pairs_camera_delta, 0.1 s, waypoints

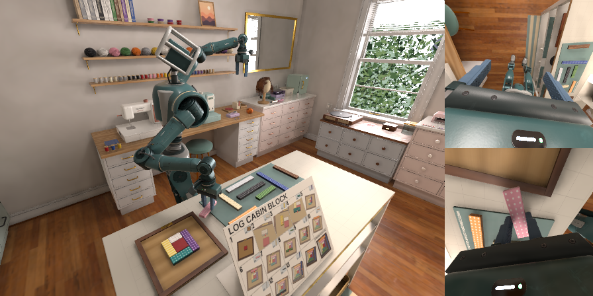R -62 257 905, 0 89 45, -89 -21 42, 29. L 131 -511 1394, 0 89 45, 41 41 -82, 110. Base. Camera 1555, 0 -89 -45

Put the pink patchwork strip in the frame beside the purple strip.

R: position x=-71 y=+23 z=-48 rotation rx=+0.0 ry=+11.2 rz=+6.2 grip=-6 | L: position x=+0 y=+0 z=+0 | base forward=+0 left=+0 turn_left=+0.0
